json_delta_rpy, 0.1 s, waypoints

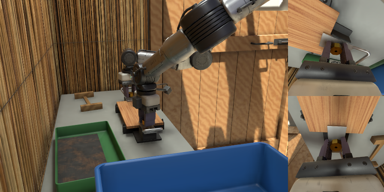R 447 -349 887, 0 0 -100, 98 22 0, 29. L 449 -14 887, 0 0 -100, -26 97 0, 29. Base. Camera 657 845 1265, -21 -93 -31, -97 23 -2

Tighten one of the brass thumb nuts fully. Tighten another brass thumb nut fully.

{"right": {"position": {"x": 0.7, "y": -0.8, "z": 0.3}, "rotation": {"roll": 0.0, "pitch": 0.0, "yaw": -51.7}, "grip": 0.00}, "left": {"position": {"x": -0.6, "y": 0.5, "z": 0.7}, "rotation": {"roll": 0.0, "pitch": 0.0, "yaw": -51.7}, "grip": 0.00}, "base": {"forward": -0.1, "left": 0.5, "turn_left": 0.0}}
